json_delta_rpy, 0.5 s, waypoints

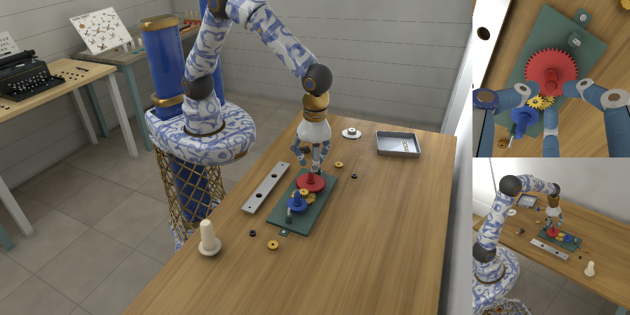R 524 73 939, 0 -1 -100, 93 37 0, 30, tips 0 -23 146, 20 11 146, -20 11 146. Base. Camera 1027 -524 1504, -68 46 -57, 60 79 -8

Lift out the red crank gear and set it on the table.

{"arm": {"position": {"x": -0.5, "y": -0.2, "z": -13.0}, "rotation": {"roll": 0.2, "pitch": 0.1, "yaw": -0.3}, "thumb": {"thumb_x": 0.0, "thumb_y": 0.3, "thumb_z": 0.4}, "index": {"index_x": -0.3, "index_y": 0.4, "index_z": 0.3}, "middle": {"middle_x": -0.2, "middle_y": 0.4, "middle_z": 0.3}}, "base": {"forward": -0.1, "left": 0.5, "turn_left": 0.0}}
